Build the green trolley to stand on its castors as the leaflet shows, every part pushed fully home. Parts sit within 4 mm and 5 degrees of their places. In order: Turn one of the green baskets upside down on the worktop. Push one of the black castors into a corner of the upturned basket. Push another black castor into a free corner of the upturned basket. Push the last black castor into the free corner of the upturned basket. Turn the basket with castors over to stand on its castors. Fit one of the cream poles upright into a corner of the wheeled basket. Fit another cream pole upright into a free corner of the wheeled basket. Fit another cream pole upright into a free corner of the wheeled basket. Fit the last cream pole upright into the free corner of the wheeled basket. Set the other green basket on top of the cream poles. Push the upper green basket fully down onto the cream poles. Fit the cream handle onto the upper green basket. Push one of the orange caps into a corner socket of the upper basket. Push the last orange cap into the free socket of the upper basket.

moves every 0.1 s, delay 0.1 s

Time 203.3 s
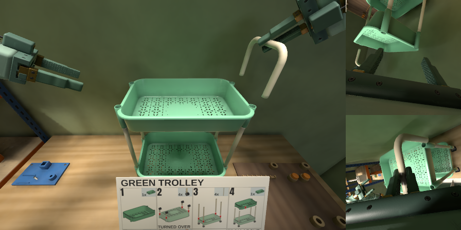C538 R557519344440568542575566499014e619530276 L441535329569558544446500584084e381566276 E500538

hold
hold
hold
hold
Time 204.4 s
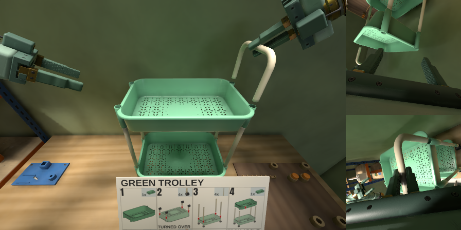C538 R553521343439568541574567500014e618531277 L441535329569558544446500584084e381566276 E500538

R499510500499500500500
R500508500
R500506499
R500505499
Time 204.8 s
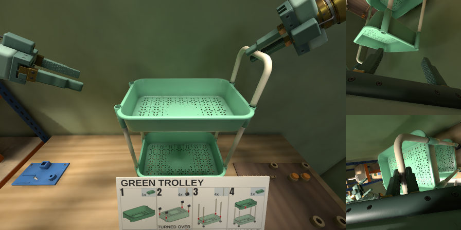C538 R552525344439568541574567499014e619533276 L441535329569558544446500584084e381566276 E500538

R500503499
R500501500
hold
hold
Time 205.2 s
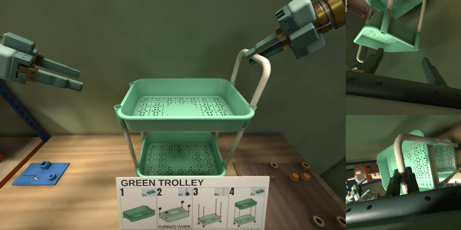C538 R552527344439568541574567500014e620534276 L441535329569558544446500584084e381566276 E500538

R500506499
R500512499
R500513500
R500513500
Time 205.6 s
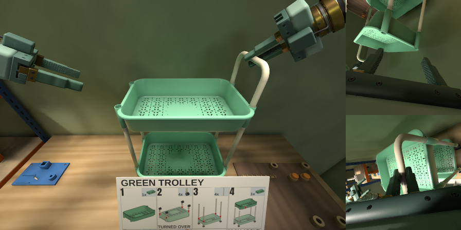C538 R552528344439568541574567500014e620535275 L441535329569558544446500584084e381566276 E500538

R500514502
R500513503
R499514503
R499516504
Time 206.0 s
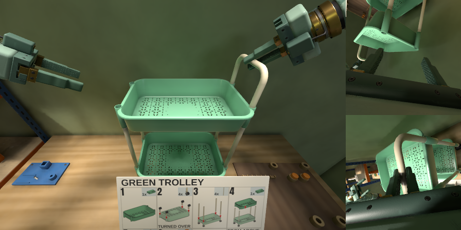C538 R552530344438567541573568500014e621537275 L441535329569558544446500584084e381566277 E500538

R499518504 L501500502
R500519505
R500515504
hold
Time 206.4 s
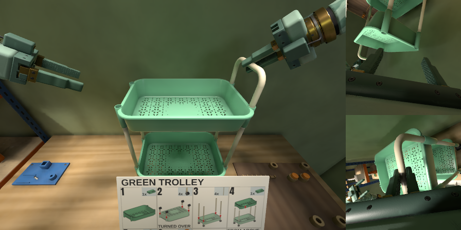C538 R552532344438566542573568500014e621538275 L441535329569558544446500584084e381566277 E500538

hold
hold
R500506501
R500501499499500498528
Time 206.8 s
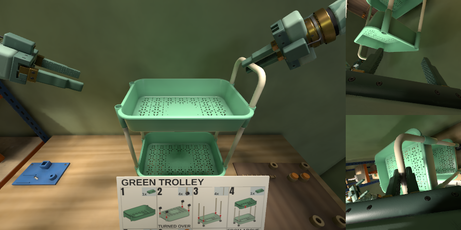C538 R552532344438566542573568500014e621538275 L441535329569558544446500584084e381566277 E500538

R500500499
R500499499
hold
hold
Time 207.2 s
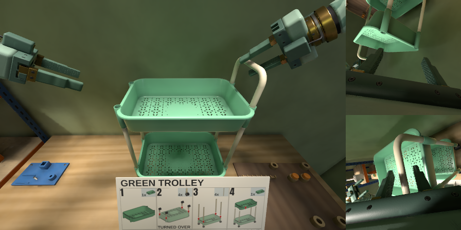C538 R552532343439568541574567500042e621537274 L441535329569558544446500584084e381566276 E500538

hold
hold
R509490494
R519481488
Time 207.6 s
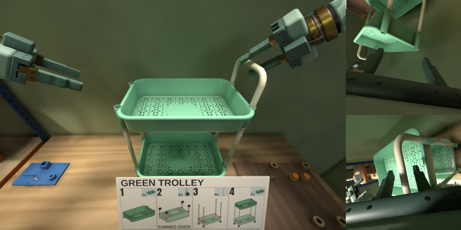C538 R552532343439568541574567500042e621537274 L441535329569558544446500584084e381566276 E500538

R529480488497505501500
R535485492493511502500
R537495499490518503500
R537505505488523504500
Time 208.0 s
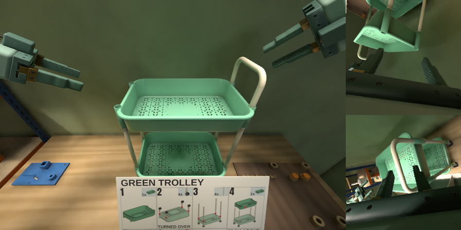C538 R567525339443570544571569482042e625533268 L441535329569558544446500584084e381566276 E500538

R540511507486527506500
R542514507485530507500
R541518504486531507500e509500482
R538523501488531507500e511503478
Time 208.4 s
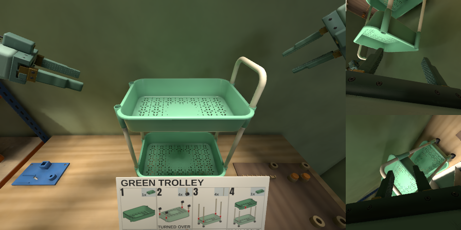C538 R582530342455574550551567446042e628533263 L441535329569558544446500584084e381566276 E500538

R534528496490532508500
R531531493491533509500
R528534490492532510500
R526537488493532510500
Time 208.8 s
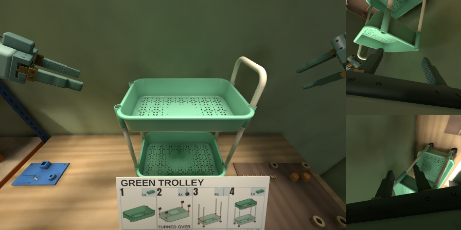C538 R597542340471577557510561422042e633536252 L441534329569558544446500584084e381566276 E500538

R526539487494533510500
R526538486494533510500
R525538486495533510500
R524538486496533510500
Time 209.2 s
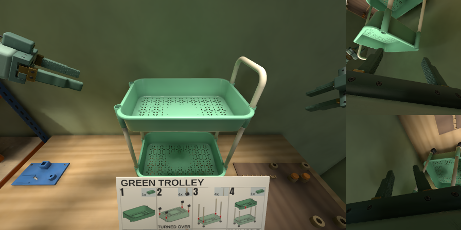C538 R608559334488579560462552424042e637540239 L441534329569558544446500584084e381566276 E500538

R522538486497532511500
R521538486499532512500
R519538486502533512500
R517537487505533512500
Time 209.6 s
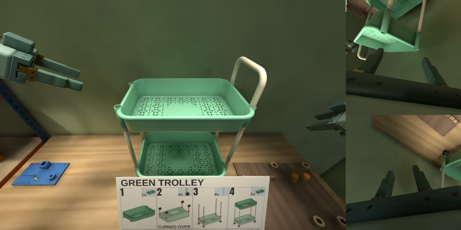C538 R617575329504580560423541452042e638542229 L441534329569558544446500584084e381566276 E500538

R515535487507532512500
R514535487508532512500e500503488
R513535487508532511500e501504493
R513535487508532511500e501504499
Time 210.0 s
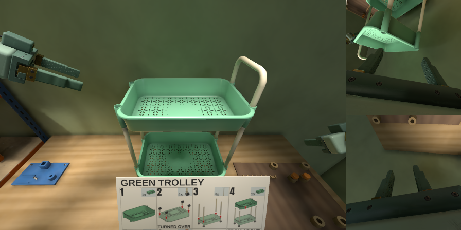C538 R624591323521575563404528498042e637542222 L441534329569558544446500584084e381565276 E500538

R513535486508531511500
R513535486508531511500
R513536488507528510500
R512539492506524508500
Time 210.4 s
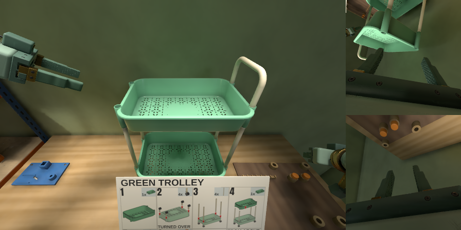C538 R629606318537572558411510544042e638544223 L441534329569558544446500584084e381566276 E500538

R510545497505517506500
R509548501503511504500
R507544503501505502500
R505534504
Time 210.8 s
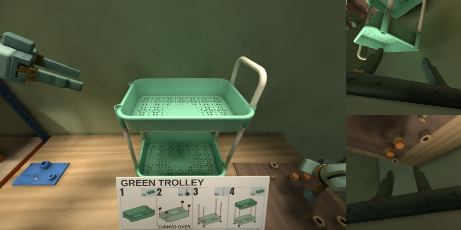C538 R634628317545572553423501564042e637549234 L441534329569558544446500584084e381566276 E500538

R502519503
hold
hold
hold
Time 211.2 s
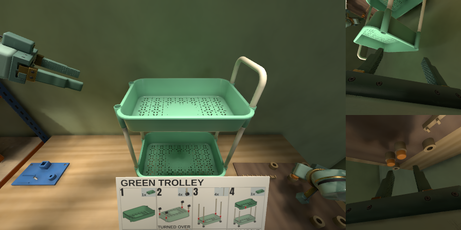C538 R635633318544572553423501564042e637550237 L441534329569558544446500584084e381566276 E500538

hold
hold
Re501497503
hold
hold
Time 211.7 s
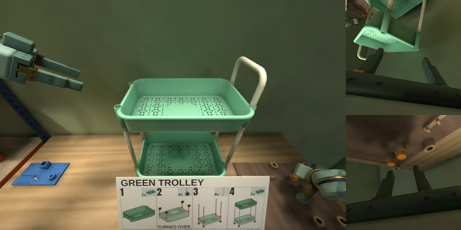C538 R635633318544572553423500564042e637550237 L441534329569558544446500584084e381566276 E500538

Re500497503
hold
R501499500e500494505 Le499500499
Re500496504
